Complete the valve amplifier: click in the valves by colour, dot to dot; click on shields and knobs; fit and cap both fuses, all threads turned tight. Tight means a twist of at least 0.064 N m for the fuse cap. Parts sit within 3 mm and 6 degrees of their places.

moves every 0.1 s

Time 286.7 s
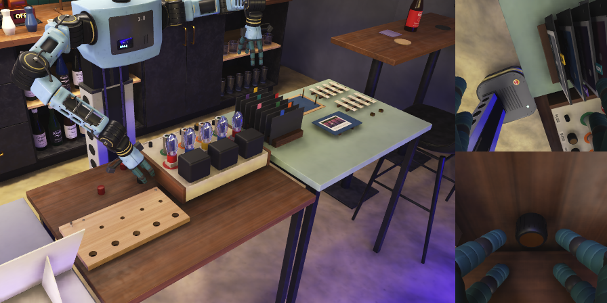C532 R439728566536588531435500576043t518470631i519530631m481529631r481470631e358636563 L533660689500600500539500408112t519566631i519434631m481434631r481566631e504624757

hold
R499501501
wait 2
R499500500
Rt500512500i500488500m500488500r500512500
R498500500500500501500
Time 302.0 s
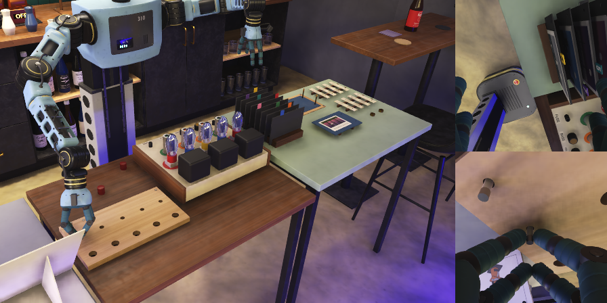C532 R405726485508588454598500518004t519489631i519509631m481508631r481494632e359640563 L532660689500600500539500408112t519566631i519434631m481434631r481566631e504624757

Ri500493498r500505497
hold
hold
hold
R499487500
R500473502
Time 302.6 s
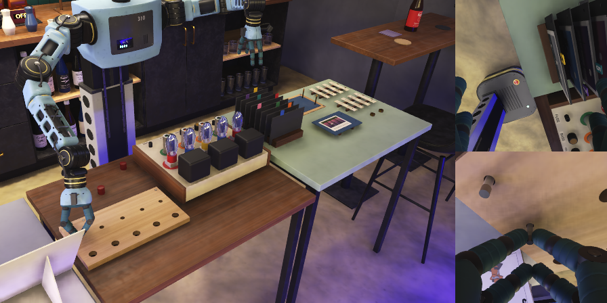C532 R405724485508588454598500518002t519490631i519508631m481507631r481495631e359639563 L532660689500600500539500408112t519566631i519434631m481434631r481566631e504624757

R503455508500499500500e482476499
R508443517500497500500
R517440531500496500500
R525445545500494500500
R532453555500492500500t500504498m500496498r500505498
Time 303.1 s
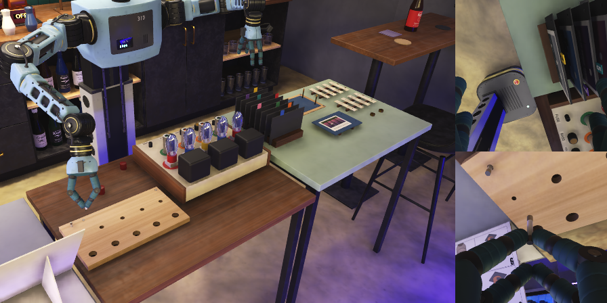C532 R411702496511588454597500523002t519490631i519508631m481507631r481495631e348629564 L532660689500600500539500408112t519566631i519434631m481434631r481566631e503624757

R535460561500490500500
R537467565501488500500i500493497
R538472567501486500500e496491502 Le501500498
R539477568501485500500
R539481569501485500500
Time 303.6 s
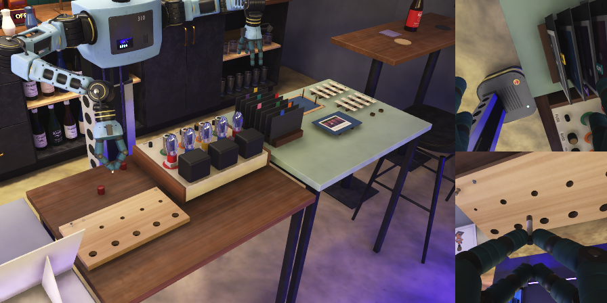C532 R427689524519588457591500541001t519490631i519508631m481507631r481495631e343625566 L532660689500600500539500408112t519566631i519434631m481434631r481566631e504624757

R539483570501485500500
R540485570501485500500
R540487570501485500500e527491492
R540489571501485500500
R540491571500485500500
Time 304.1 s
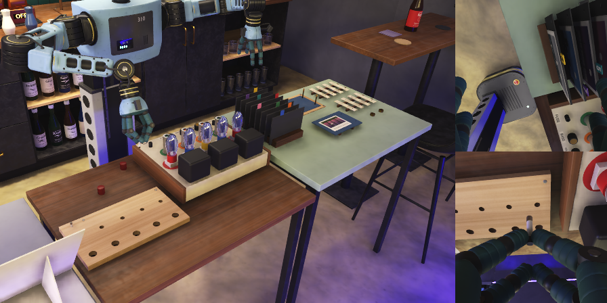C532 R443683554528588462581500559001t519490631i519508631m481507631r481495631e351622563 L532660689500600500539500408112t519566631i519434631m481434631r481566631e504625757

R540493571500485500500
R540495571501485500500
R540497571501485500500
R540498571501485500500e560496501
R540500571501485499500e564496507
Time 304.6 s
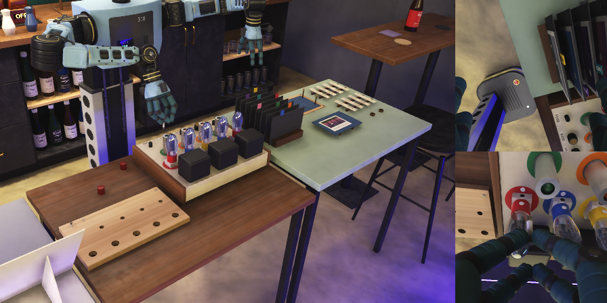C532 R458681581534588467568501573001t519490631i519508631m481507631r481495631e373620562 L533660689500600500539500408112t519566631i519434631m481434631r481566631e504625757

R540502571501485499500e565498512
R540504571501485499500e563501516
R540507570501485499500e563505522
R540509570501485499500e561506527
R539512570501485499500
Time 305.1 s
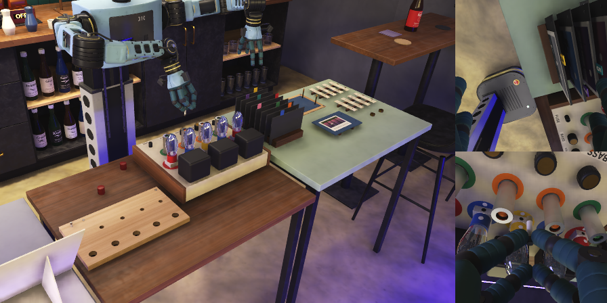C532 R476684615541588477549501587001t519490631i519508631m481507631r481495631e400620571 L533660689500600500539500408112t519566631i519434631m481434631r481566631e504624757

R539516569500486499500
R537522567500488500500
R535527563501490500500
R529529554501492499500
R523528541
